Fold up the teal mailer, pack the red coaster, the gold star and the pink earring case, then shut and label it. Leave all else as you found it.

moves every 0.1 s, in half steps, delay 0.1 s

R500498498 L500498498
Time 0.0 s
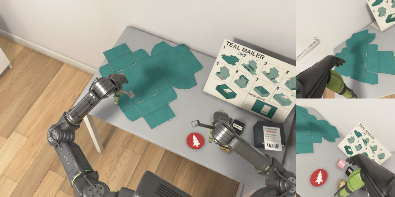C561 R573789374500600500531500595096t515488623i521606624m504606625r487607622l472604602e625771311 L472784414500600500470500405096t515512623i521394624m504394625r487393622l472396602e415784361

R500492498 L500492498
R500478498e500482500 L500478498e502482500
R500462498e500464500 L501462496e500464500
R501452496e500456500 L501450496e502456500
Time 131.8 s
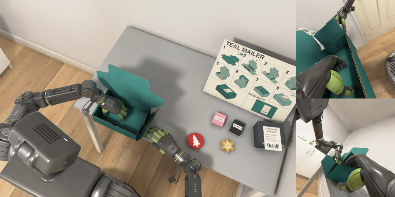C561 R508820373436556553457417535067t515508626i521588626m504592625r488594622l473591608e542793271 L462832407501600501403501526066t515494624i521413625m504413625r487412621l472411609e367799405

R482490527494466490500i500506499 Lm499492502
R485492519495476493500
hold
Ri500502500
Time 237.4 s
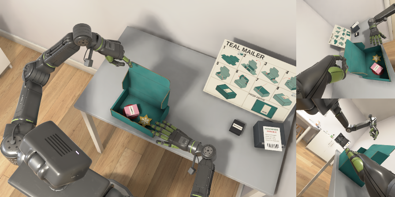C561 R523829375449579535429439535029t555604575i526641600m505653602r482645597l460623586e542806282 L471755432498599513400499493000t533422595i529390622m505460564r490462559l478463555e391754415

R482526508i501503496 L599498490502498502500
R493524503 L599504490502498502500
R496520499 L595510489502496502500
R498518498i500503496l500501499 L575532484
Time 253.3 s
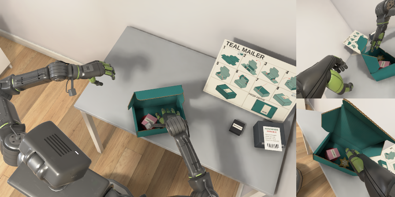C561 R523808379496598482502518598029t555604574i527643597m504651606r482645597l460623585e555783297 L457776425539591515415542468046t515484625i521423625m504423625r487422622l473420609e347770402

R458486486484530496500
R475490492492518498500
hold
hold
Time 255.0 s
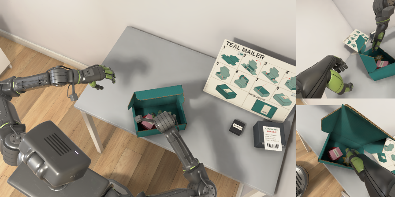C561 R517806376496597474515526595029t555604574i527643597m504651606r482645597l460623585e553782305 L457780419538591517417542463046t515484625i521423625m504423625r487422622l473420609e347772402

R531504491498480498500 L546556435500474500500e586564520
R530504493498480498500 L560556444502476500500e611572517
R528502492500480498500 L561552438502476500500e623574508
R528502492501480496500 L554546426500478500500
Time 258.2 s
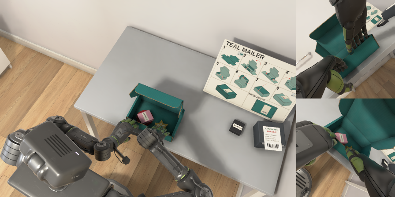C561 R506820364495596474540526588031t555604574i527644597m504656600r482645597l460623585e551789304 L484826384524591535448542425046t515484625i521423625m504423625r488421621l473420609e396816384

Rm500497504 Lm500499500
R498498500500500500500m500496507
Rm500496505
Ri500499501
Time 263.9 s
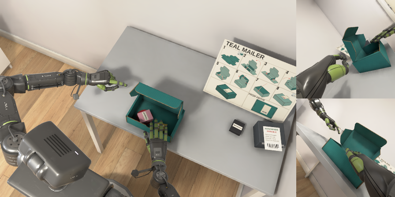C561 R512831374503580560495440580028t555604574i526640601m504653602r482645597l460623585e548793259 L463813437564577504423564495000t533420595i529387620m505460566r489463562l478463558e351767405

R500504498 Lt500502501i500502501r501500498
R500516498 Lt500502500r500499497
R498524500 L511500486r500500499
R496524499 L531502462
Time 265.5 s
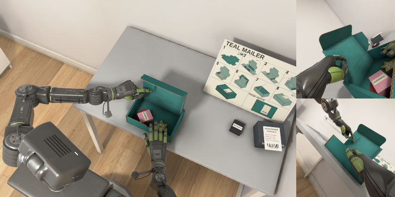C561 R512836374504578562495438578030t555604574i527644595m504653602r482648594l460624583e545797258 L493811425561577522428564475000t533422594i529391622m505460564r490462559l478463555e371785407

Ri502497504r500496504l501496504
Ri502500500r500496503
Ri501497504r500496503l501497504
Ri502499502r500497502l500497504
Ri501499502r500498501l500497503
Ri501498503r500499499l500497503 Li500498499
Ri501497504r500499499l500498502
Ri501495506r500500498l500498502
Rr501500498 Li499498499
Ri500495506r501501497
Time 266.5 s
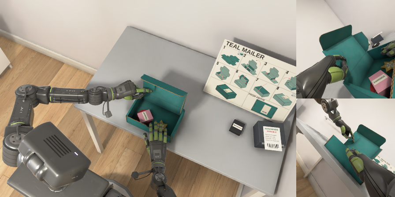C561 R512836374504578562495438578030t555604574i527644595m504653602r482647595l460622586e545797258 L493811425561577522428564475000t533422594i529390621m505460564r490462559l478463555e371785407

Rr501501496l501498503
Ri500494507r500502495
Rr500502494l501498503
Rr500498503
Ri501493508r500495508
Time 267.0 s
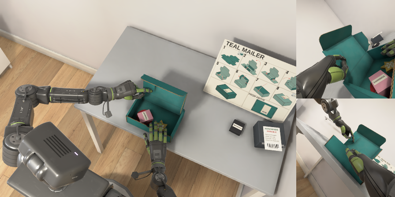C561 R512836374503578562495438578031t555604574i527645595m504653602r482649590l460624584e545797258 L493811425561577522428564475000t533422594i529390621m505460564r490462559l478463555e371785407

Ri501492509r500496507
L485502493498504500500i499499500
L455508480498512500500
Ri500491509 L430512482500520500500
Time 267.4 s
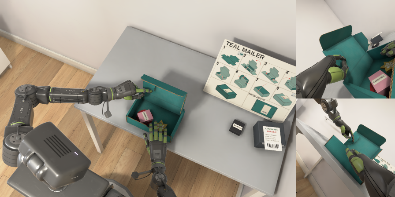C561 R512836374503578562495438578031t555604574i527645595m504653602r482645597l460624584e545797258 L492811425561576520427564476000t533422594i529389621m505460564r490462559l478463555e370785407

Rl500496505 L421512496500524500500
Ri500491509 L422510517500524500500
Ri501492509l500496504 L425508532498520502500i500501500
Ri501491509l501495505 L443502532498514502500
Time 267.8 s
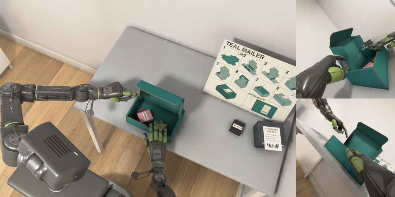C561 R512836374503578562495438578030t555604574i526643597m504653602r482645597l460624584e545797258 L476814423564576511425565488000t533422594i528389621m505460564r490462559l478463555e355777405

Ri501492509 L474500517i501501500
L495500503500502500500
L502500500
hold
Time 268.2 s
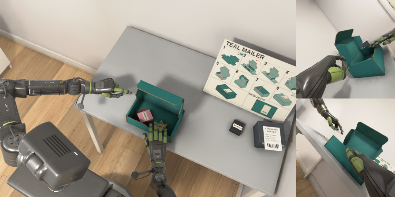C561 R512836374503578562495438578030t555604574i527644596m504653602r482645597l460622586e544798258 L469814427564576506424565492000t533422594i529390621m505460564r490462559l478463555e351771405

hold
Le500508498
Le495518493
hold
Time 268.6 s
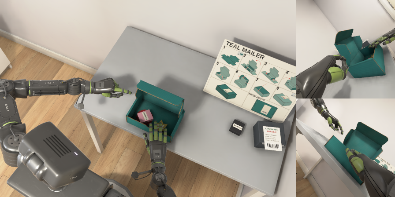C561 R512836374503578563495438578030t555604574i527644596m504653602r482645597l460622586e544798258 L469814427564577506424564493000t533422594i529390621m505460564r490462559l478463555e351771404

Rl501498503 Le497518493
hold
Rl501498503 Le498522491
hold
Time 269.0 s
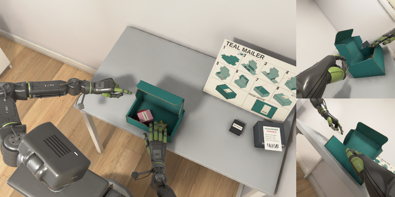C561 R512836374503578563495438578030t555604574i527644596m504653602r482645597l460623585e545798258 L469814427564577506424564493000t533422594i529390621m505460564r490462559l478463555e351775403

Ri501491509l501498503 Le498522491
Rl501498502 L502498502e498526489
Ri501490509 Le499528487
Rl501496505 L502498500e501532486
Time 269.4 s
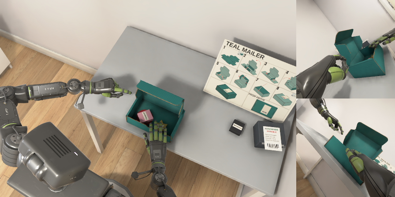C561 R512836374503578563495437578030t555604574i527643598m504653602r482645597l460624584e545798258 L469814427564577506424564493000t533422594i529390621m505460564r490462559l478463555e350780401

Rl501497504 Le501532486
Ri501491508l501496505 Le502534484
Rl501497503 Le504540481
Ri501491509l501496503 Le507546477
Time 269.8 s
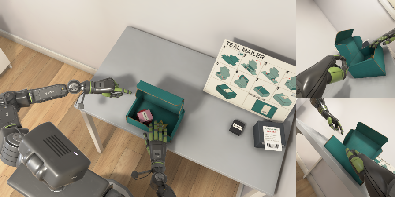C561 R512836374504578563495438578029t555604574i527641598m504653602r482645597l460624584e545798258 L469814427564577506424564493000t533422594i529390621m505460564r490462559l478463555e350787398

Ri501492508l501496504 Le507538479
Rl501496504
Ri501493507l500497503 L502498502
Ri501494507l500497502
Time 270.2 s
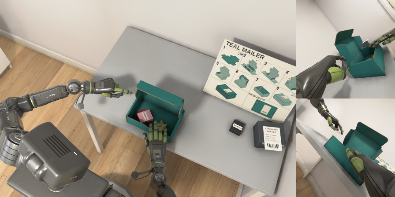C561 R512835374504578563495437578029t555604574i527641599m504653602r482645597l461623585e545797258 L469814427564577506424564493000t533422594i529390621m505460564r490462559l478463555e352794394

Rl500498501
Ri501495505l500498500 L500500500
R501502496i501495505l500499500 L482486496500498502500
R500470498l500499499e527466515 L459466493498496508500
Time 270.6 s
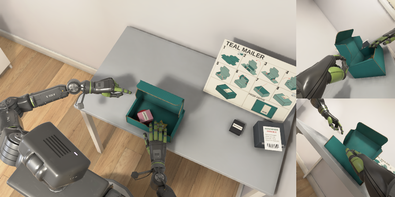C561 R512836374503578562495438578030t555604574i527643597m504653602r482645597l460623585e545797258 L468814427563577506423564492000t533422594i529390621m505460564r490462559l478463555e352794394

R500454500l500500499 L445452489497496512500
R500458500498500500500i500501499l500500501 L442448487497494512500
R500474498i499505495l500501501 L442448485499494512500
Ri499505494 L445448487499496512500
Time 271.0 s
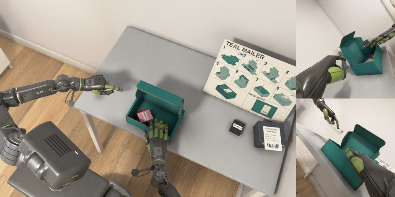C561 R512828374503580560495440580028t555604574i528639602m504653602r482645597l460622585e549791260 L456804425557582508419557488000t533422594i529390621m505460564r490462559l478463555e341781394

R511490478496492501500 L463464492498498508500
R526480450487482501500 L485484494
R535472436484476500500i500501499 L498496498
R538472433483474502500
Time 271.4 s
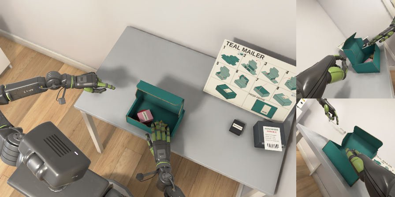C561 R515825367498583555488445583030t555604574i527643597m504653602r482645597l460623585e553781256 L449798424553585509417553486000t533422594i529390621m505460564r490462559l478463555e334772391

R527480453489482502500
R510490482
R501498496
hold
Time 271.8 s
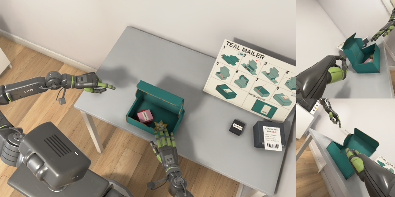C561 R520821358492587550480450584030t555604574i527644596m504653602r482645597l460623585e555764249 L449798424553585508417553486000t533422594i529390621m505460564r490462559l478463555e334772391

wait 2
R498500500
hold
R498500500
hold
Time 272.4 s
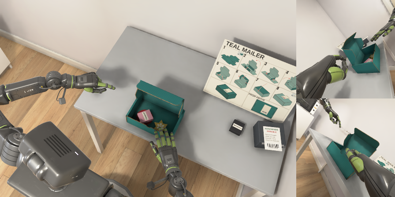C561 R519822358492587549480450584030t555604574i527644596m504653602r482645597l460623585e555764249 L449798424553585508416553486000t533422594i529390621m505460564r490462559l478463555e334772391

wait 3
L500494498
L505490497498500498500
L509486498497502493500
L511480496498502491500e505498505
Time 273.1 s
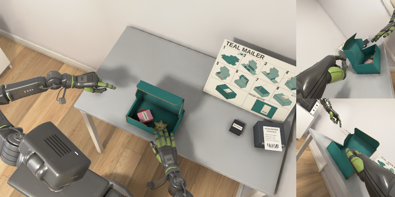C561 R519822358492587549480450584030t555604574i527644596m504653602r482645597l460623585e555764249 L450797423554584508417554486000t533422594i529390621m505460564r490462559l478463555e334772392

L513474497498502491500e505494507
L515468495497504487500e506494508
L517464496495504485500e506496508
L519458496495502485500e508498508
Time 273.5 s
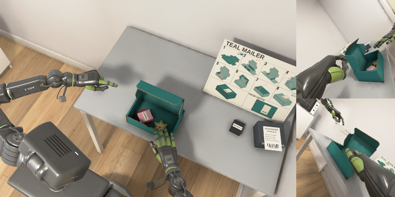C561 R519822358492587549480450584030t555604574i527644596m504653602r482645597l460623585e555764249 L454791422561579504422561487000t533422594i529390621m505460564r490462559l478463555e335772393

L521452497494502482500e512496511
L523446499494502480500e511492513
L520444501494502480500e513492513
L520440501493502478500e515492514
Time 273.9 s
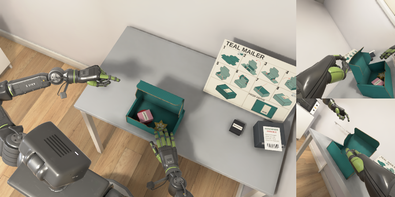C561 R519822358492587549480450584030t555604574i527644596m504653602r482645597l460623585e555764249 L459780422571570500431570485000t533422594i529390621m505460564r490462559l478463555e338771395

L522436503493500478500e513492513
L521434507491498477500e515492514
L520432511491496477500e513490513
L518432512490494479500e513486513
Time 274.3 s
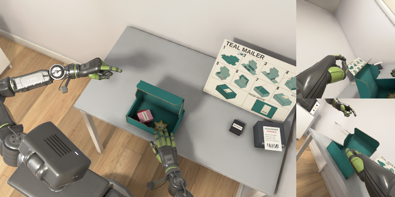C561 R519822358492587549480450584030t555604574i527644596m504653602r482645597l460623585e555764249 L464765423582557496443580480000t533422594i529390621m505460564r490462559l478463555e341768398

L517432514488494481500e519482517
L516432518488494481500e517482516
L514436520487492485500e515482514
L514440520487490487500e517480514
